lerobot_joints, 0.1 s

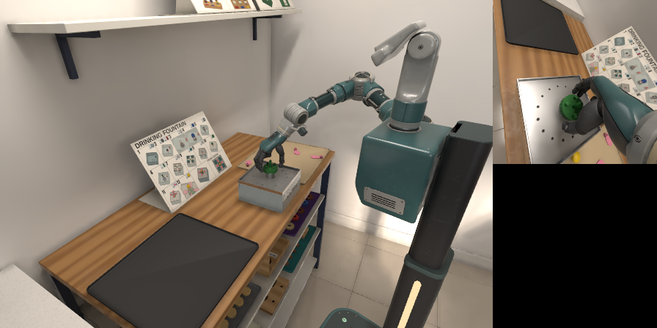R joints 106 40 -108 116 84 -43 22, 478 19 1016, 0 -1 -100, 52 85 -1, 66, tips 15 6 124, 23 87 125, 6 88 126, -10 40 64, -21 39 59. Torso joints 707. Base. Camera -127 785 1565, 61 -63 -48, -73 -68 -3
{"j1.pos": 105.9, "j2.pos": 39.7, "j3.pos": -108.0, "j4.pos": 115.8, "j5.pos": 84.4, "j6.pos": -43.4, "j7.pos": 21.8, "grip.pos": 69, "thumb_x.pos": 14.8, "thumb_y.pos": 6.2, "thumb_z.pos": 124.4, "index_x.pos": 23.2, "index_y.pos": 87.1, "index_z.pos": 125.1, "middle_x.pos": 6.2, "middle_y.pos": 87.6, "middle_z.pos": 125.6, "ring_x.pos": -10.1, "ring_y.pos": 40.4, "ring_z.pos": 64.3, "little_x.pos": -21.2, "little_y.pos": 39.2, "little_z.pos": 59.2, "t1.pos": 707.4, "forward.pos": 0.0, "left.pos": 0.0, "turn_left.pos": 0.0}

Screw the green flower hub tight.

{"j1.pos": 99.0, "j2.pos": 40.7, "j3.pos": -100.5, "j4.pos": 109.6, "j5.pos": 101.5, "j6.pos": -46.8, "j7.pos": -11.4, "grip.pos": 69, "thumb_x.pos": 14.1, "thumb_y.pos": 6.0, "thumb_z.pos": 124.4, "index_x.pos": 23.2, "index_y.pos": 87.0, "index_z.pos": 125.1, "middle_x.pos": 6.3, "middle_y.pos": 87.5, "middle_z.pos": 125.6, "ring_x.pos": -10.1, "ring_y.pos": 40.5, "ring_z.pos": 65.2, "little_x.pos": -21.1, "little_y.pos": 39.3, "little_z.pos": 59.7, "t1.pos": 707.9, "forward.pos": 0.0, "left.pos": 0.2, "turn_left.pos": 0.0}
